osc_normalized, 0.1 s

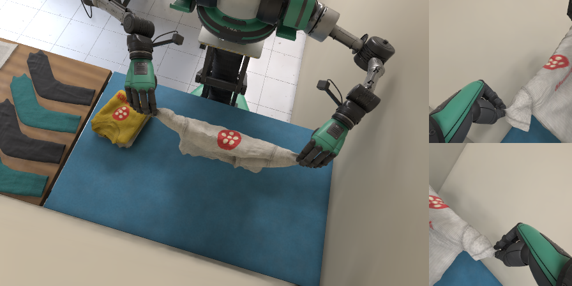R 554 -149 375, 47 17 -87, 82 28 50, 0, tips 14 43 124, 24 52 126, 5 48 124, -13 47 122, -28 49 109. L 572 297 368, 43 -22 -87, -78 40 -49, 0, tips 10 -41 125, 17 -51 125, 4 -53 127, -12 -47 122, -28 -48 109. Base. Camera 854 52 1031, -36 0 -93, -25 96 9

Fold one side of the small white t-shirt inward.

[0.030, 0.002, 0.033, 0.009, -0.020, 0.009, 1.00, 0.000, 0.000, 0.000, 0.000, 0.000, 0.000, 0.000, 0.000, 0.000, 0.000, 0.000, 0.000, 0.000, 0.000, 0.000, 0.022, 0.016, 0.031, -0.011, -0.018, 0.002, 1.00, 0.000, 0.000, 0.000, 0.000, 0.000, 0.000, 0.000, 0.000, 0.000, 0.000, 0.000, 0.000, 0.000, 0.000, 0.000, 0.000, 0.000, 0.000]
